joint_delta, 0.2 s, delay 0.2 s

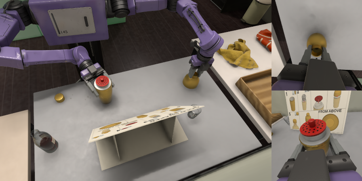R joints 95 18 70 123 -148 -85 128, 476 98 92, 84 46 -31, 48 -88 0, 76. L joints 146 81 32 84 -48 -107 32, 459 565 74, 0 0 -100, -1 -100 0, 35. Torso joints 655. Base. Camera 934 114 738, -54 16 -83, 22 97 4

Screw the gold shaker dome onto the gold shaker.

R500500500499500500500490 L500500500500500500499465 B500500500
